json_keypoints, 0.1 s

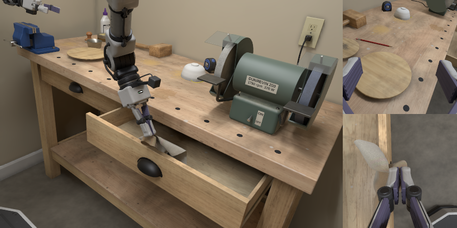R 416 -547 906, -2 -57 -82, -100 0 2, 2. L 664 281 1085, 46 -87 -19, -87 -48 11, 96. Camera -99 -971 1313, 73 50 -46, 61 -79 10
{"right": {"points": [417.7, -478.5, 1004.3, 426.4, -547.2, 905.7, 404.7, -547.1, 906.1]}, "left": {"points": [609.0, 384.9, 1107.5, 613.5, 252.6, 1091.9, 714.3, 308.5, 1078.7]}}

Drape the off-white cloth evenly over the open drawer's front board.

{"right": {"points": [398.2, -480.6, 981.9, 404.9, -546.8, 881.6, 384.9, -546.8, 882.2]}, "left": {"points": [609.5, 384.8, 1107.2, 614.0, 252.5, 1091.5, 714.8, 308.3, 1078.3]}}
